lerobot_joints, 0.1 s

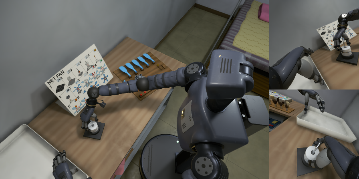R joints 50 10 -37 57 68 -71 -29, 620 -23 82, -24 19 -95, 58 82 2, 49, tips 15 15 124, 24 79 126, 6 79 125, -10 43 56, -22 42 51. L joints 48 41 -46 64 120 -46 -56, 668 213 151, 16 -54 -82, -67 55 -50, 96, tips 15 12 123, 21 -106 124, 4 -106 125, -13 -107 122, -28 -104 102. Torso joints 722. Base. Camera 358 361 1088, 2 -57 -82, -99 -11 5
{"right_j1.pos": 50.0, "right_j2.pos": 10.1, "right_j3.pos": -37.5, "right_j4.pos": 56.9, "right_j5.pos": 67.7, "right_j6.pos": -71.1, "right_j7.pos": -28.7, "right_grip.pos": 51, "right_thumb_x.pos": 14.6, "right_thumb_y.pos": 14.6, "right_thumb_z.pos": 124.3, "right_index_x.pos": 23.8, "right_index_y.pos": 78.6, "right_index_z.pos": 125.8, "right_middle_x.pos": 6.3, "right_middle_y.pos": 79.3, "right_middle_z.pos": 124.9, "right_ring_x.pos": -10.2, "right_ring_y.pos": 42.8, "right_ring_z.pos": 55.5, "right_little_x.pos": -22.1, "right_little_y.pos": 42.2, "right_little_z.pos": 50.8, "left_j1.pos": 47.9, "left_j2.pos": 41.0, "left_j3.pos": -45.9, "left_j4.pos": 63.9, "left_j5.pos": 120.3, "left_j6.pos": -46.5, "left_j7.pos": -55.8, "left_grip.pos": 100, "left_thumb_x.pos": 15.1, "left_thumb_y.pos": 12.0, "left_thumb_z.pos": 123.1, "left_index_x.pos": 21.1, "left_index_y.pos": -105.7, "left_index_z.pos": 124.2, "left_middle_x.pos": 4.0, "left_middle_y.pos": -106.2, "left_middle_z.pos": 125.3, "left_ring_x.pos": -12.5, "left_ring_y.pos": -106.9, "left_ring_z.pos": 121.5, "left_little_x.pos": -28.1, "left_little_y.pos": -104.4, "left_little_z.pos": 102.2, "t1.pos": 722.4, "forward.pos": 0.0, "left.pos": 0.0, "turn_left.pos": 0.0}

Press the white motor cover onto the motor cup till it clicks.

{"right_j1.pos": 49.9, "right_j2.pos": 10.1, "right_j3.pos": -37.5, "right_j4.pos": 56.9, "right_j5.pos": 67.7, "right_j6.pos": -71.0, "right_j7.pos": -28.8, "right_grip.pos": 36, "right_thumb_x.pos": 18.3, "right_thumb_y.pos": 43.6, "right_thumb_z.pos": 117.5, "right_index_x.pos": 21.3, "right_index_y.pos": 56.5, "right_index_z.pos": 120.9, "right_middle_x.pos": 6.3, "right_middle_y.pos": 71.6, "right_middle_z.pos": 123.2, "right_ring_x.pos": -10.4, "right_ring_y.pos": 43.1, "right_ring_z.pos": 55.2, "right_little_x.pos": -21.5, "right_little_y.pos": 41.7, "right_little_z.pos": 51.2, "left_j1.pos": 47.9, "left_j2.pos": 41.0, "left_j3.pos": -45.9, "left_j4.pos": 63.9, "left_j5.pos": 120.3, "left_j6.pos": -46.5, "left_j7.pos": -55.8, "left_grip.pos": 100, "left_thumb_x.pos": 15.1, "left_thumb_y.pos": 12.0, "left_thumb_z.pos": 123.1, "left_index_x.pos": 21.1, "left_index_y.pos": -105.7, "left_index_z.pos": 124.2, "left_middle_x.pos": 4.0, "left_middle_y.pos": -106.2, "left_middle_z.pos": 125.3, "left_ring_x.pos": -12.5, "left_ring_y.pos": -106.9, "left_ring_z.pos": 121.5, "left_little_x.pos": -28.1, "left_little_y.pos": -104.4, "left_little_z.pos": 102.2, "t1.pos": 722.5, "forward.pos": 0.0, "left.pos": 0.0, "turn_left.pos": 0.0}
